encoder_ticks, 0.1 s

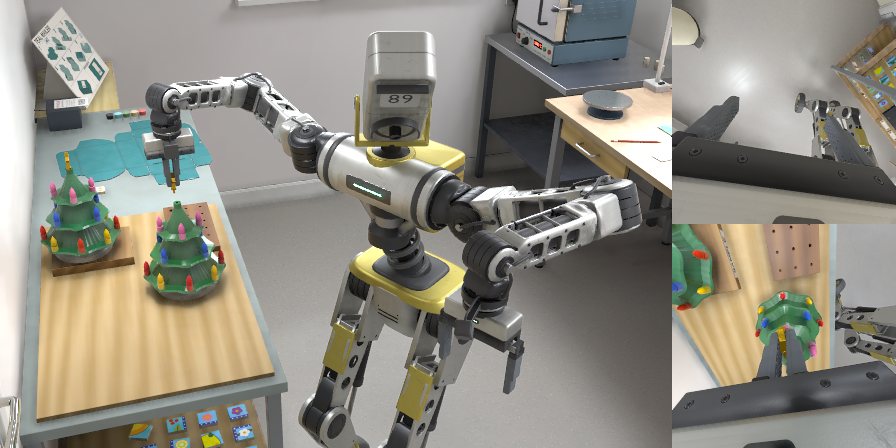R joints 76 112 -59 115 -78 104 125, 240 -495 1062, 0 0 -100, -88 47 0, 8. L joints -3 116 10 101 116 -91 14, 359 435 1106, 0 0 -100, 0 -100 0, 110. Torso joints 413. Base. Camera 1221 917 1942, -64 -58 -51, -67 74 0
2913,3318,1372,3359,1162,3229,3466,8,2018,3364,2162,3199,3373,1008,2212,110,413,0,0,2048

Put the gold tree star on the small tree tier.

2798,3256,1547,3367,1211,3266,3587,0,2018,3365,2163,3198,3374,1007,2212,110,413,0,0,2048
